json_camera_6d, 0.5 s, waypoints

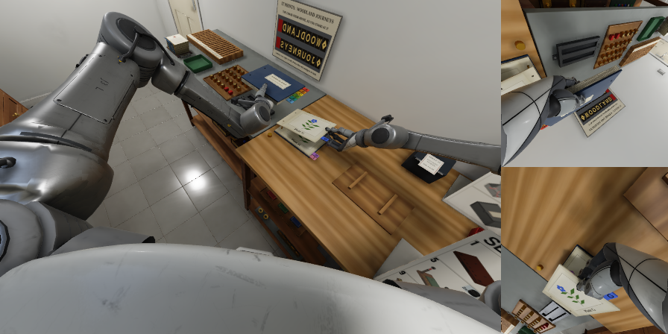R 339 -156 730, -61 -56 56, 20 58 79, 0, tips 17 43 134, 25 56 136, 7 55 135, -11 54 131. L 70 -344 650, 29 -96 5, -8 -8 -99, 30, tips 26 -86 118, 32 -127 126, 6 -135 133, -21 -127 127. Base. Head 9 57. Camera 1512, 0 -54 -84
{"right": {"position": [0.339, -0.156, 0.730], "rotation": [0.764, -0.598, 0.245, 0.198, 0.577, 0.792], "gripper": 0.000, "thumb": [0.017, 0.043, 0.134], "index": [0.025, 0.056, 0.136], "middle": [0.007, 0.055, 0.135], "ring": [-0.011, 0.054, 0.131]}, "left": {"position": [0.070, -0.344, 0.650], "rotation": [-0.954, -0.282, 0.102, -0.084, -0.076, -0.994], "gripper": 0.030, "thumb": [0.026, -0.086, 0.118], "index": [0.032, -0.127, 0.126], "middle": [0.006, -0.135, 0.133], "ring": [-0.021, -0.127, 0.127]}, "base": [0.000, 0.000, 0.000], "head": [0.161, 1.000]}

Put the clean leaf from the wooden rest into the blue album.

{"right": {"position": [0.339, -0.153, 0.737], "rotation": [0.759, -0.601, 0.250, 0.188, 0.571, 0.799], "gripper": 0.000, "thumb": [0.022, 0.089, 0.105], "index": [0.017, 0.025, 0.117], "middle": [0.006, 0.043, 0.129], "ring": [-0.011, 0.046, 0.127]}, "left": {"position": [0.070, -0.344, 0.648], "rotation": [-0.954, -0.281, 0.103, -0.088, -0.066, -0.994], "gripper": 0.014, "thumb": [0.031, -0.107, 0.096], "index": [0.030, -0.098, 0.134], "middle": [0.006, -0.136, 0.134], "ring": [-0.021, -0.124, 0.129]}, "base": [0.000, 0.000, 0.000], "head": [0.160, 1.000]}
